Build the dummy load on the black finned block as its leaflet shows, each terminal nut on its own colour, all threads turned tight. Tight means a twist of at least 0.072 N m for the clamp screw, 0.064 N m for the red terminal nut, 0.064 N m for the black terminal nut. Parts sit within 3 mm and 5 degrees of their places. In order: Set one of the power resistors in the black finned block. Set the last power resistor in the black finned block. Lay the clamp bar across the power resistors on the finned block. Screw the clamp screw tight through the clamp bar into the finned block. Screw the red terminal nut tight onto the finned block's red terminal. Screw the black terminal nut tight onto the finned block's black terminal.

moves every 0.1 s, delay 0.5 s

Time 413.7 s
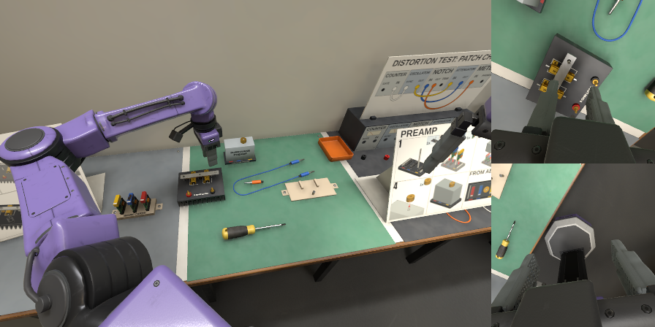C545 R586562303500600500582500442094e598520221 L481620373500600501560501420038e408566326 E536546

L576501491500474499500e569484511
L576501491501474499500e570489506
L576501491501475499500e572492500
L575503491501474499500e572497495
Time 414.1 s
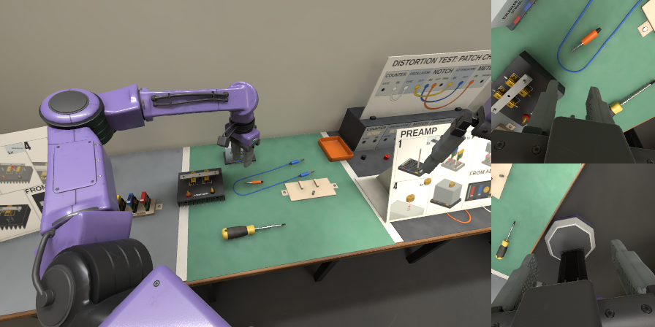C545 R586563303500600500582500442094e598520221 L508620370499600500582501442038e430554335 E536546

L574508491501473498500e573504491
L567521492501472499500e567513488
L554538494500471499500
L537547497500474499500
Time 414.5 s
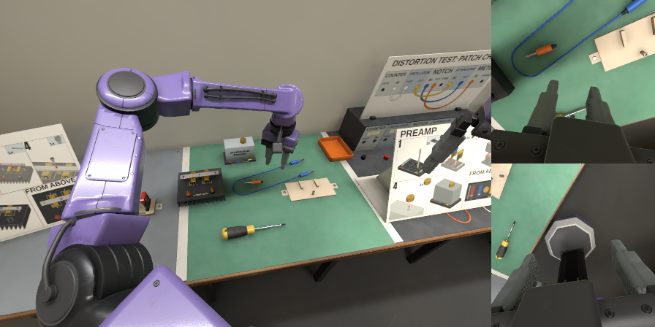C545 R586563303500600500582500442094e598520221 L535621367499600500596501470038e455548338 E536546

L520544499501480499500
L508531501501488499500
L502516501
hold
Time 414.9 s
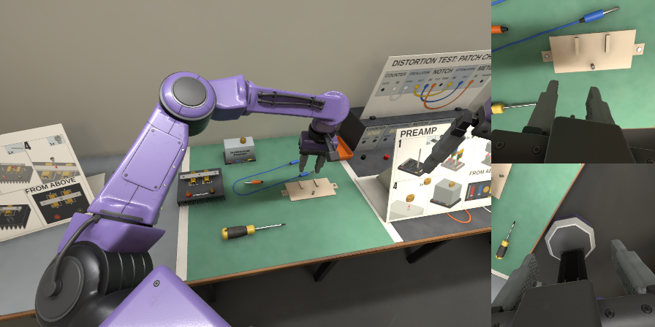C545 R586562303500600500582500442094e598520222 L556626365499600500600501500038e480552335 E536546

hold
hold
L500510500500500499486
L499519499
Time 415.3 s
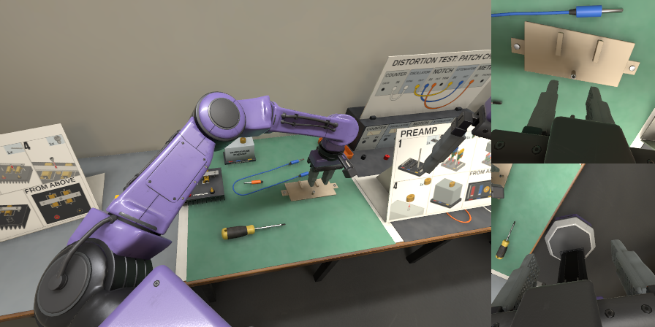C545 R586562303500600500582500442094e598520221 L561639364499600500598501520038e488558333 E536546

L499524499e501513503
L500521500e501513502
L500518500
L500515500
L500510500
